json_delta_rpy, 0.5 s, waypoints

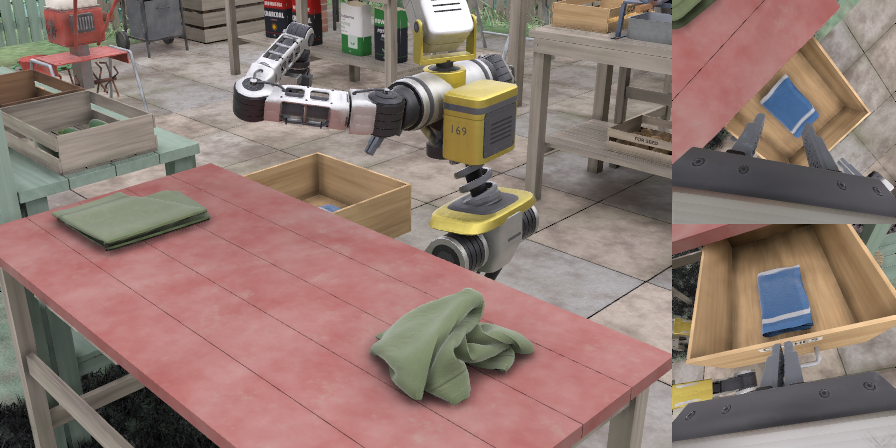R 396 -134 814, 7 68 -73, 99 -10 0, 4. L 407 175 999, 22 2 -98, 45 -89 8, 52. Base. Camera -1132 1641 1609, 63 -67 -40, -74 -68 -3

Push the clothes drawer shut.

{"right": {"position": {"x": 7.6, "y": -7.0, "z": -37.0}, "rotation": {"roll": 9.7, "pitch": -0.6, "yaw": -0.4}, "grip": 0.00}, "left": {"position": {"x": 14.8, "y": -1.1, "z": 17.6}, "rotation": {"roll": 2.9, "pitch": -0.6, "yaw": -12.8}}, "base": {"forward": 0.1, "left": 0.0, "turn_left": 0.0}}
